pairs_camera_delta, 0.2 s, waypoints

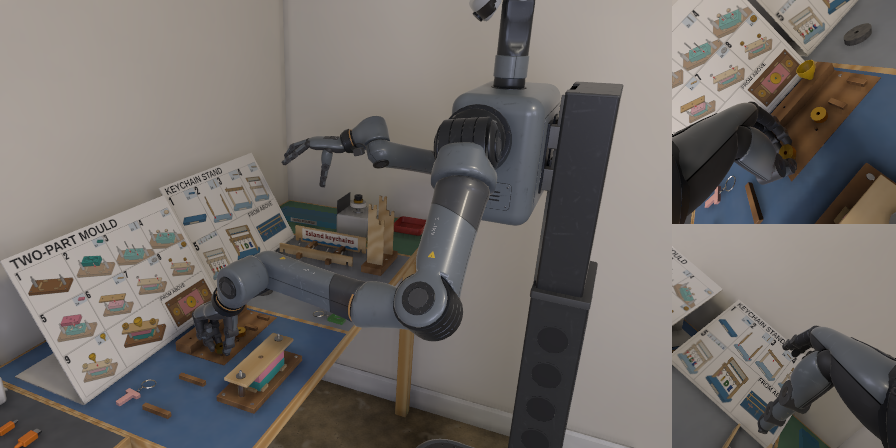R -86 -146 1509, -50 76 41, -84 -54 -1, 96, tips 17 -13 122, 29 106 123, 6 107 125, -18 107 121. L -243 254 1149, -1 93 36, 75 24 -61, 19, tips 17 -28 123, 25 -64 124, 6 -61 125, -14 -43 57. Camera 682, 1 -93 -36

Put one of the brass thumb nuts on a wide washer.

R: position x=+0 y=+0 z=+0 thumb thumb_x=+0 thumb_y=+0 thumb_z=+0 index index_x=+0 index_y=+0 index_z=+0 middle middle_x=+0 middle_y=+0 middle_z=+0 ring ring_x=+0 ring_y=+0 ring_z=+0 | L: position x=+1 y=-12 z=-6 rotation rx=+0.0 ry=+0.0 rz=+0.0 grip=-15 thumb thumb_x=+1 thumb_y=-9 thumb_z=-2 index index_x=+0 index_y=+4 index_z=-1 middle middle_x=+0 middle_y=+5 middle_z=-2 ring ring_x=+0 ring_y=+0 ring_z=+0
